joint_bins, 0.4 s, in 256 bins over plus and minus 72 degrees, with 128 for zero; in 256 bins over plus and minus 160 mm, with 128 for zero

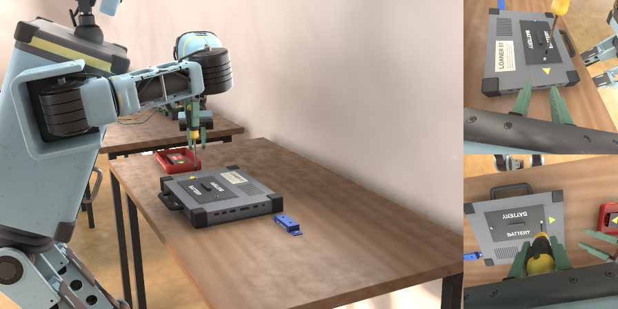R joints 121 -12 -85 84 -81 94 -99, 357 153 225, -4 -1 -100, -28 96 0, 33. L joints 56 76 -45 111 -56 69 -80, 381 280 118, -11 -76 -64, -99 15 -1, 30. Torso joints 432. Base. Camera 172 -1446 584, 18 94 -28, 98 -20 -5

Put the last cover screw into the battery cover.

126 127 129 127 125 131 63 0 128 128 128 128 128 128 128 70 128 128 128 128
